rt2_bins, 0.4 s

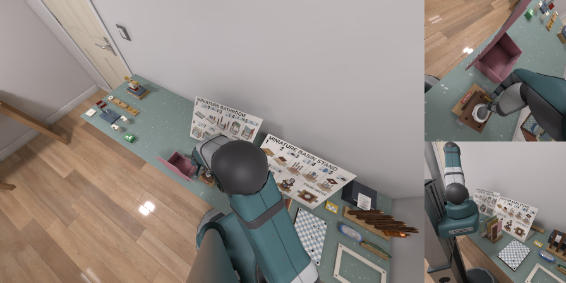R 41 454 112, 27 -39 -88, -37 80 -47, 2, tips 15 35 124, 16 59 126, 7 44 72. Base. Head 61 62. Camera -29 229 900, 22 40 -89, 87 -49 0

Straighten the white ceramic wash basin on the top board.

0 127 130 131 128 128 128 252 128 128 128 128 128 128 128 128 129 128 128 128 128 128
